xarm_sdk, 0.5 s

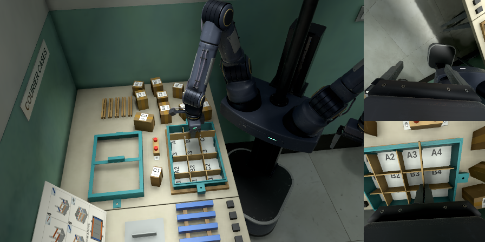R 363 -241 104, 0 0 -100, -77 -64 0, 2. L 288 333 311, 0 0 -100, 0 -100 0, 110. Base. Camera 1108 196 1135, -56 -37 -74, -55 84 0
right.set_servo_cartesian([362.9, -241.0, 104.0, 179.8, 0.0, -50.2])
right.set_gripper_position(17)
left.set_servo_cartesian([288.4, 333.2, 310.5, -179.9, 0.1, 0.0])
left.set_gripper_position(850)
base.move(0.0, 0.0, 0.0)

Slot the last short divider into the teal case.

right.set_servo_cartesian([363.3, -237.9, 92.5, 179.8, 0.2, -50.4])
right.set_gripper_position(1)
left.set_servo_cartesian([288.9, 333.0, 310.5, -179.9, 0.0, 0.0])
base.move(0.0, 0.2, 0.0)
